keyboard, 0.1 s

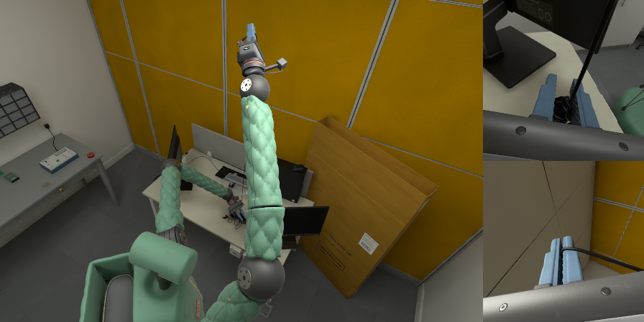R 37 297 895, -6 -52 85, 36 78 51, 2. L 57 1651 1136, 58 38 -72, -80 11 -59, 19. Camera 1793, 2 69 72, 100 -3 0

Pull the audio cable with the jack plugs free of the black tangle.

R> x2
